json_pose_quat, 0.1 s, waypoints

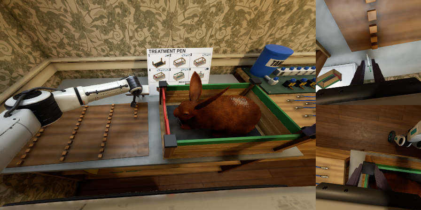R 289 -586 986, 0 1 -100, 1 100 1, 43. L 671 86 830, 57 0 -82, 0 100 0, 24. Base. Head -3 50. Camera 147 -4 1340, 64 -3 -77, -5 -100 0
{"right": {"position": [0.289, -0.586, 0.986], "rotation": [0.002, 0.003, 1.000, 0.003], "gripper": 0.043}, "left": {"position": [0.671, 0.086, 0.830], "rotation": [0.301, 0.002, 0.954, 0.002], "gripper": 0.024}, "base": [0.000, 0.000, 0.000], "head": [-0.053, 0.871]}

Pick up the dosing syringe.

{"right": {"position": [0.289, -0.586, 0.984], "rotation": [0.002, -0.002, 1.000, -0.002], "gripper": 0.033}, "left": {"position": [0.671, 0.086, 0.824], "rotation": [0.299, 0.003, 0.954, 0.003]}, "head": [-0.051, 0.869]}
